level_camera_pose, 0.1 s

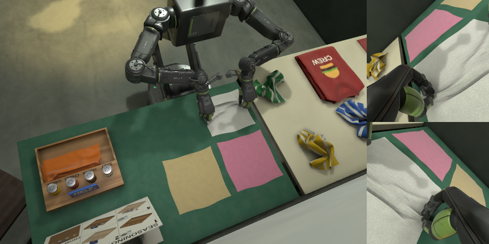R 250 1204 645, -1 100 0, 45 0 -89, 3, tips 17 40 120, 23 54 122, 6 63 122, -10 40 61, -21 40 55. L 444 1203 719, 0 100 -1, -32 1 95, 0, tips 16 -41 120, 22 -54 123, 6 -58 121, -10 -40 59, -21 -40 53. Base. Camera 1216, 10 89 44, 99 -11 0
R563801411499600500545500411003t500500500i500500500m500500500r500500500l500500500 L611801430500600499468501595000t500500500i500500500m500500500r500500500l500500500 B500500500

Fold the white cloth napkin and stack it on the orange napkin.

R562802411499600500545500411000t501509497i499493498m500495499r500500499l500500499 L611802430500600500468500595000t501490497i499510497m500504500r500499498l500499499
